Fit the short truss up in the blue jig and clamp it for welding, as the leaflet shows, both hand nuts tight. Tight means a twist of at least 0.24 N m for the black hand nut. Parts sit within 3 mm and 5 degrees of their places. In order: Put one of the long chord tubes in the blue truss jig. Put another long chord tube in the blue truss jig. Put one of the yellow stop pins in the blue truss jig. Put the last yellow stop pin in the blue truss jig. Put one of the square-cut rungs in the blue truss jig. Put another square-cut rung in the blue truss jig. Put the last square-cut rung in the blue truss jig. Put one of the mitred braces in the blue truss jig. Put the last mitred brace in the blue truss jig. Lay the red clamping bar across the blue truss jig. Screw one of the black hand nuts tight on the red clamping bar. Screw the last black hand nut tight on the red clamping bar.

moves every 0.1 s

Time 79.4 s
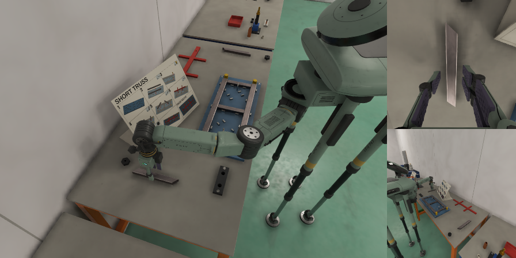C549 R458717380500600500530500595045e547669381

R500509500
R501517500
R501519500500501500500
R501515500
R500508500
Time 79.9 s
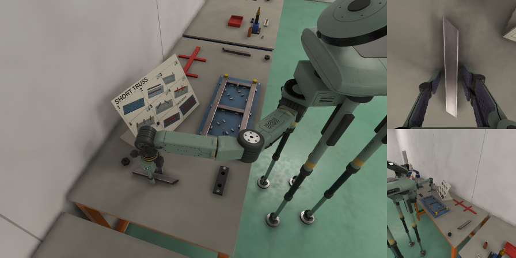C549 R458724380500600500531500595045e548672379

R500503500
hold
hold
R500500500500500500470
hold
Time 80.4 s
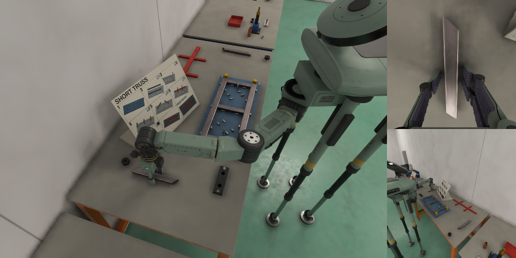C549 R458725380500600500531500595042e548673379

hold
hold
hold
hold
hold
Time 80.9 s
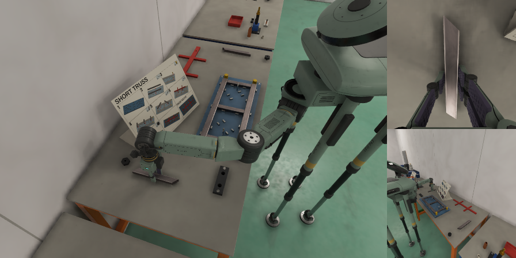C549 R458725380500600500531500595025e548673379

hold
R500486500
R502472502
R511467514500498500500
R522471527500495500500
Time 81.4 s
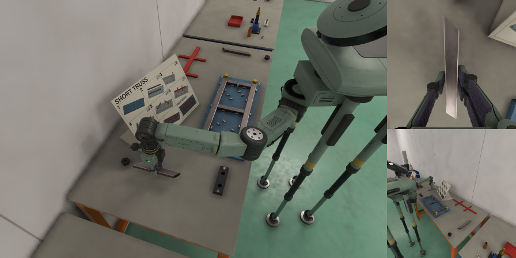C549 R461714384500600500529500596025e549668379

R529481536500494499500
R532490540500494499500
R533496542500493499500
R535498543500493499500
R534499543500493499500
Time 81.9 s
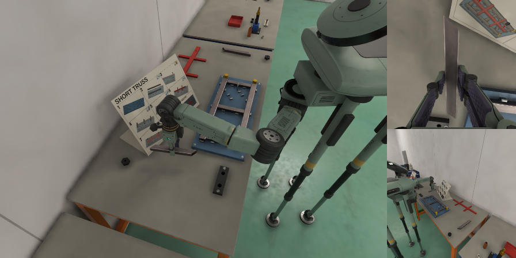C549 R479710406500600498517502599025e560662372

R534500543501493498500
R534500544501493498500
R534499543500493499500
R534499544500493499500
R534499544500493499500
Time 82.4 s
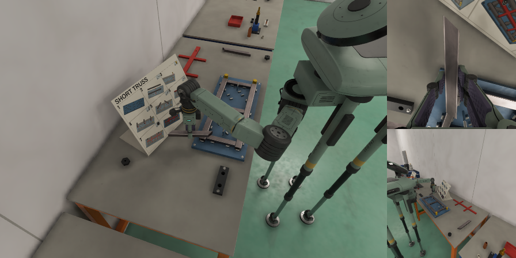C549 R497710429501600498504502600025e564658371

R534499543500493499500
R534499543501493499500e494494507
R533500543501494499500
R534500543500494498500e485499511
R534499544500493499500e480504513
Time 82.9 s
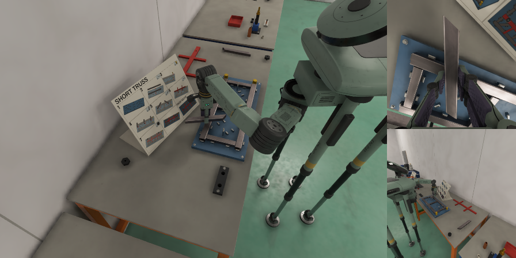C549 R516710453503600497491503600025e560654375

R533499543500493499500e481499515
R534500543500493499500e477501519
R534499543501493499500e475503522
R534499544501493499500e475499525
R534499544500493499500e470503532
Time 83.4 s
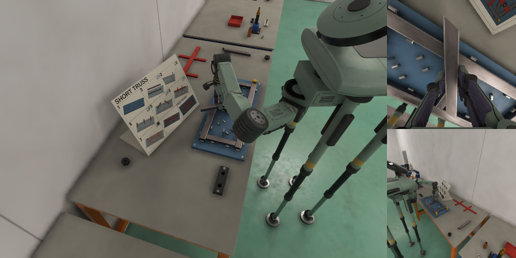C549 R533710474504600497479503598025e548654387

R534500543500494499500e472500535
R533500543501494498500e473501539
R534499543501493499500e473502544
R533499542500493499500e477498546
R529499538500494499500e480502545
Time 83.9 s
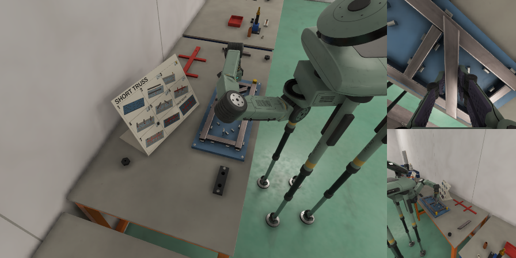C549 R551710497505600497467504594025e533653409

R526500533501495499500e483506539
R516505521501497499500
R507509509
R502507503
hold
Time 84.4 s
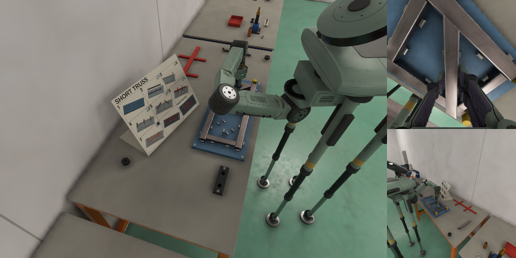C549 R559713507507600498463504593025e528655421

hold
hold
R500504500
R500507500
R499507499
R497504499
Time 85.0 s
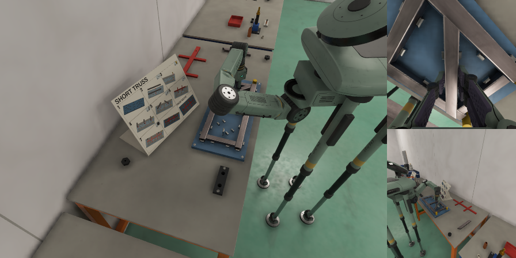C549 R558716506507600498463504593025e528656421

R498504499500500502500
R499505500501500503500
R501506500502500504500
R501507500502500504500
R501507500501500503500
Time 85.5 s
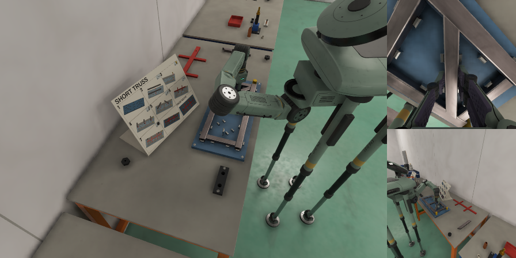C549 R558719506502600500462501593025e528656421

R501506500
R500503500
R500501500
hold
hold
R500501500500500500510
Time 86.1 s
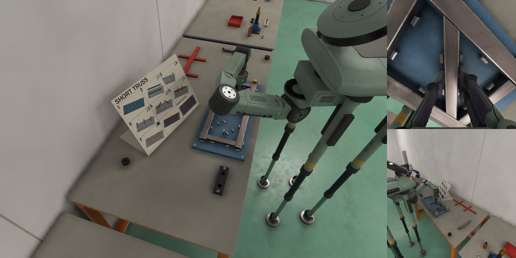C549 R558721506500600500462500593025e528656421

R500501500500500500509
hold
hold
hold
hold
R500486500
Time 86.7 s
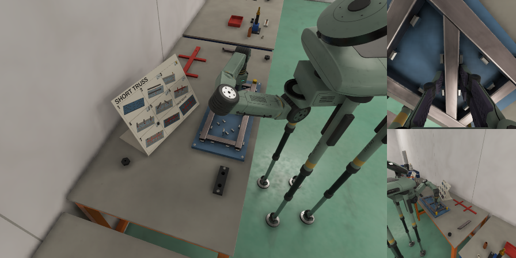C549 R558721506500600500462500593034e528656421

R499472503500501500511
R495465514500504500500e499494513
R491466528500508500500e490508531
R487475541500511500500e489509544
R486485549500514500500e492505550
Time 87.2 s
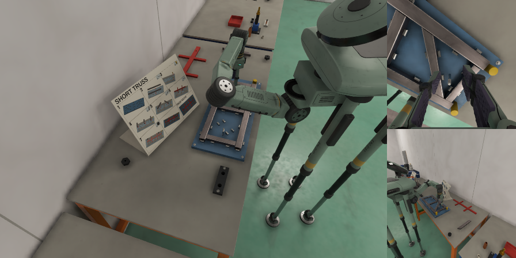C549 R554704520500600500475500597045e526655432

R487493552500515500500e496503552
R489498555500516501500e499504553
R493501554500516501500
R497500556500516501500
R501501556501516501500e512498553
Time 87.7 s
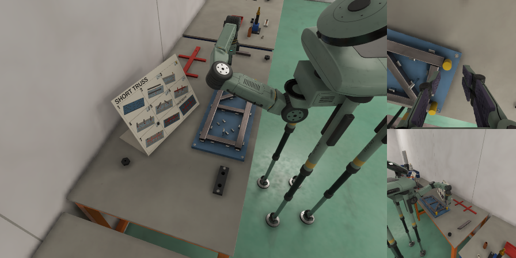C549 R550703549501600499504501600045e527657461

R505502555501516501500e515499549
R508504554501515500500
R511509554501515500500
R511518547501513501500
R510525538501511501500
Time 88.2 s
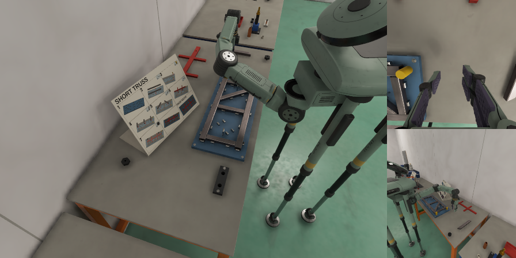C549 R555708576501600499530501595045e536660488

R507527524502507501500
R504526513502504501500
R501515504
R500505501
R500501500500500500500
hold
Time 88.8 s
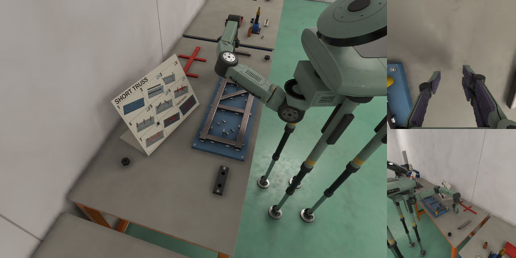C549 R556716581500600500535500594045e538665493

hold
B498496500
B495489500
B491481500
B488474499
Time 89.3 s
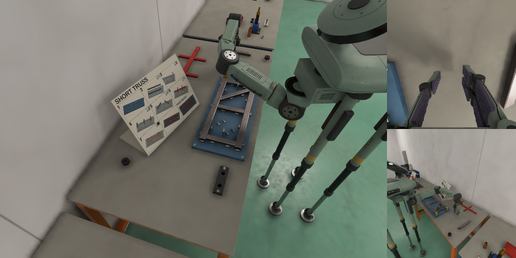C549 R559717587500600500535500594045e540665497

B485469499
B483465500
B482462500
B482461499
B483462499
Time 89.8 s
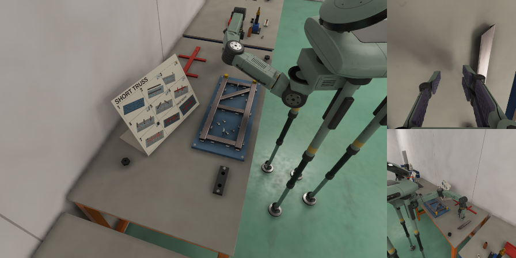C549 R568717608500600500535500594045e549665517

B484466500
B486470500
B489476499
B492483499
B496491500
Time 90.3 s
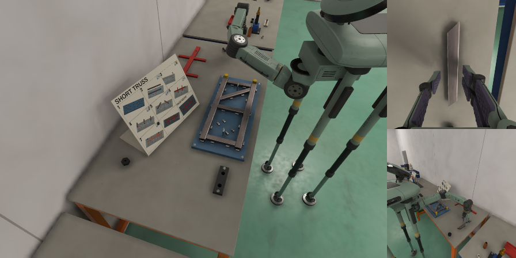C549 R574717621500600500535500594045e555665533

hold
hold
R499509500 B500500500
R500517501
R500519501
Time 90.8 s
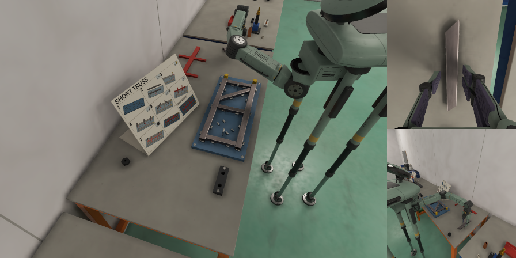C549 R574720622500600500535500594045e555666533

R500514500
R500508500
hold
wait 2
R500500500500500500470
hold
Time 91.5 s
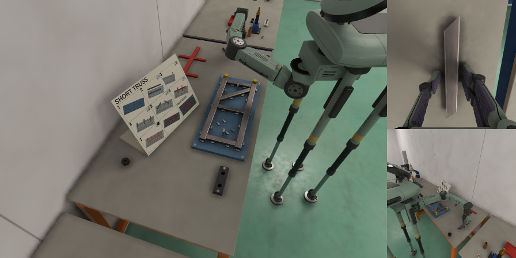C549 R574724622500600500535500594045e555668534

hold
hold
hold
hold
hold
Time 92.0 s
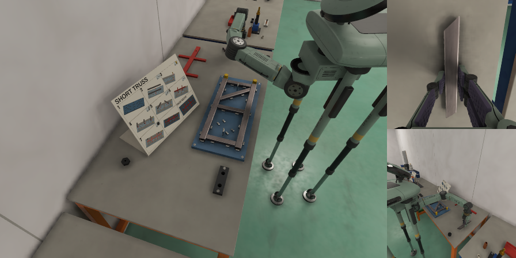C549 R574724622500600500535500594025e555668534

hold
hold
hold
R500486500
R499471498
R498459491500501500500
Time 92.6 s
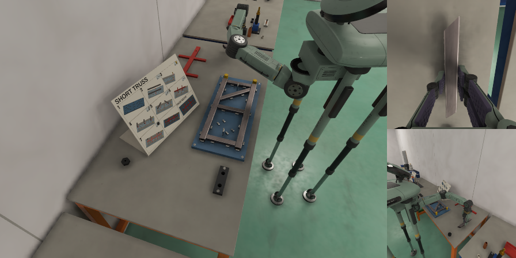C549 R574716621500600500535500593025e555665533

R496457481500502500500
R494465466500503500500
R491476455500505499500
R489487449499506499500
R489494446499506499500
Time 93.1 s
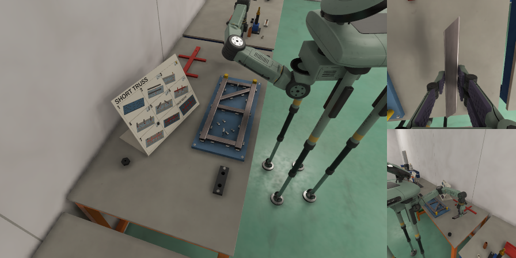C549 R570702599500600501543499590025e549657516

R489498445499506499500e482504449
R489500447499506499500
R489501447499506499500
R489500446499506499500
R489499445499506499500
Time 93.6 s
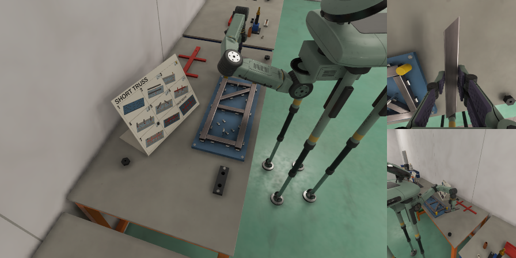C549 R564702573501600501552499585025e541659487

R489500446499506498500
R489500446499506498500e506501443
R489500445499506499500e511498442
R490499447500506499500e514502445
R489500446499506499500e520498443
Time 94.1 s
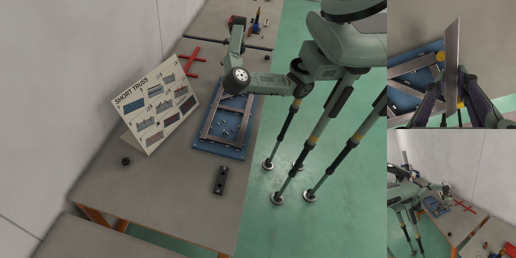C549 R558702541503600501562498578025e545661456

R488500446499506499500e524499445
R489499446499506499500e528500446
R490499447500505499500e532500450
R489500446499505499500e537497451
R489500446499506499500e539499455
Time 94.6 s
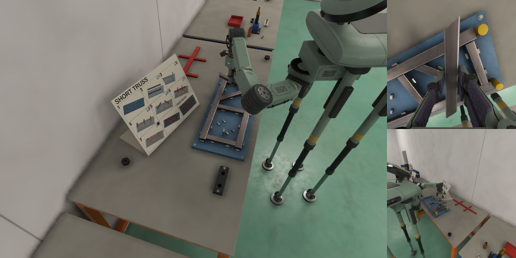C549 R552702511504600500570497571025e561660427

R489499447499506499500e541498460
R489499448499506500500e544495464
R489499446499506500500e547492468
R489499447500506499500e543497474
R489499447500506499500e543496478
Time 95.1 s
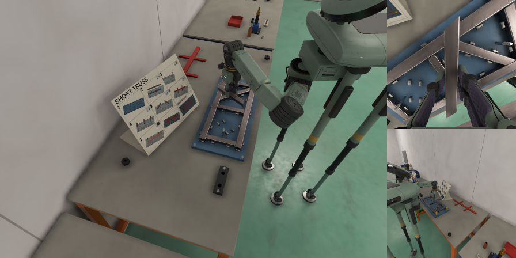C549 R546702482506600500578496562025e585659408

R489500446499506499500e537501482
R489500448499506500500e534499486
R488503447499506500500e533498489
R489506448499505500500e528502491
R491512457499504500500e523499494
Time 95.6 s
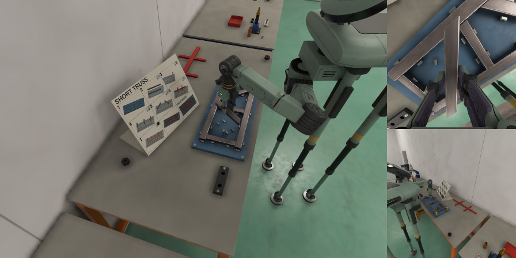C549 R540704454506600499584495554025e604660400

R493517467499504500500e517498496
R496519482e508504497
R498518494e502506498
R499511500
hold
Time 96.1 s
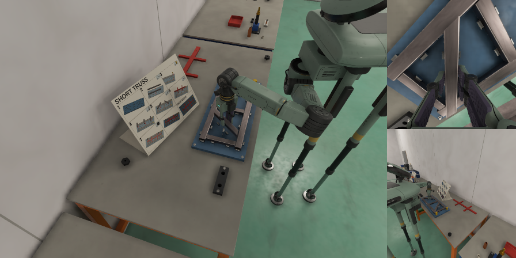C549 R538713447506600497586496551025e609661398

hold
hold
R500500499
R501501498
R501504498
R500506499
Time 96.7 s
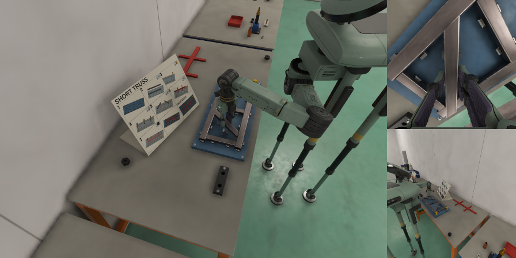C549 R538714446506600498586496551025e610662398

R499505501
R499504503
R499504502501500501500
R500505501501500503500
R501506500501500504500
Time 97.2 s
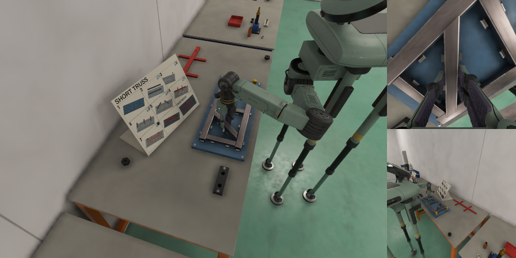C549 R538717447503600499586498551025e610664397

R501507499501500504500
R501507499501500503500
R500506499
R500503500
R500501500
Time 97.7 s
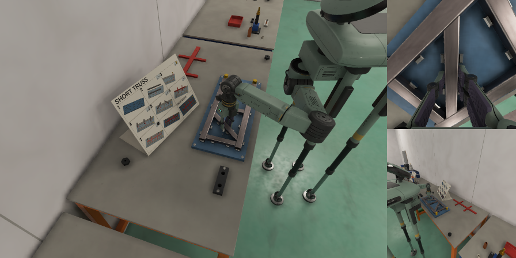C549 R539720447500600500586500551025e613667396

hold
R500500500500500500500
R500500500500500500510
R500500500500500500509
hold
hold
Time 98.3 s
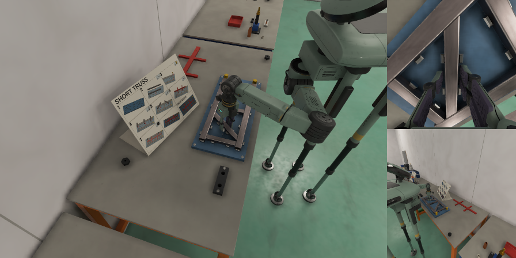C549 R538720447500600500586500552034e613667396

hold
hold
R500486501
R498474505500501500514
R492476523500504500500
R486484541500507500500
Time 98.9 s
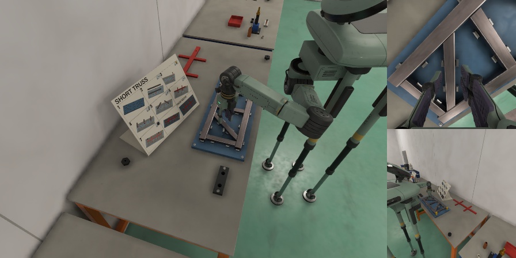C549 R536712453500600500588500548041e609663398

R483492549500509500500
R482495552500510500500
R482498552500509500500
R482500553500509500500
R482501552501509500500
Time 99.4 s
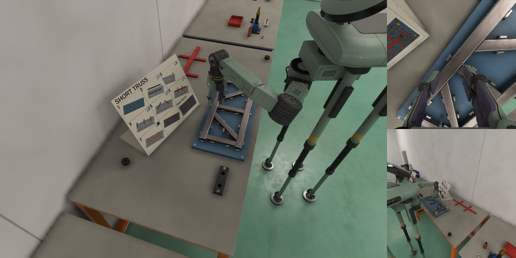C549 R527710482500600499595500532048e584657409

R482500552501510500500
R482500552500510501500
R482500551500509501500
R482500551501509501500
R482500551501509501500
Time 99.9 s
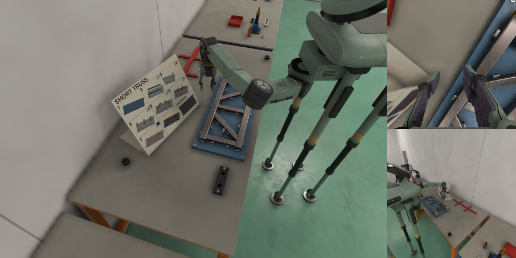C549 R517710510500600500599500515048e562656429

R482500552500509501500
R481500552500510500500
R481500551501510500500
R481500552501509501500
R482500551501509501500
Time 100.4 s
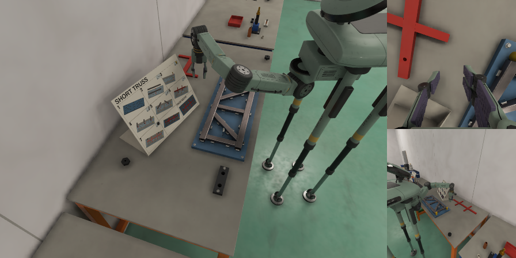C549 R507710539501600499600499497048e547657455

R482500551501509501500
R482501551500509501500
R482501550500509501500
R481501552501510501500
R481503551501510501500
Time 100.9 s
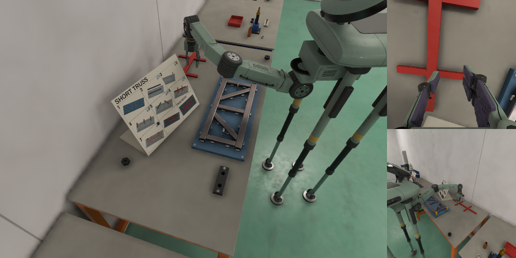C549 R497710567501600500598499479048e541660486

R482506548501509501500
R484509542500507501500
R488514531500506502500
R492516520
R494511508501501501500
